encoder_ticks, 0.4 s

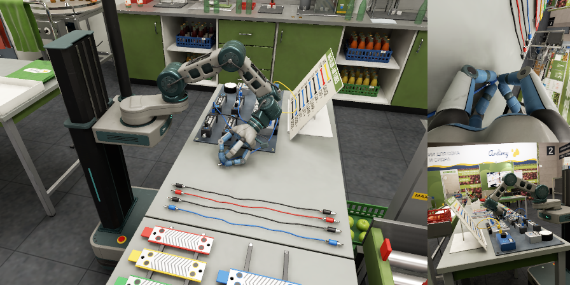R joints -20 22 57 88 76 53 122, 459 -177 874, -59 -57 -57, -78 24 58, 11, tips 0 -20 155, 11 0 151, 0 11 151, -19 0 154. Torso joints 567. Base. Camera 572 -1043 1584, -14 80 -59, 99 17 -1
1823,2294,2695,3052,2918,2651,3436,11,0,-20,155,11,0,151,0,11,151,-19,0,154,567,0,0,2048

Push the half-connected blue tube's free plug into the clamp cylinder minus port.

1832,2280,2674,3054,2949,2659,3401,17,0,-20,156,18,0,154,0,18,154,-18,0,153,567,0,0,2048
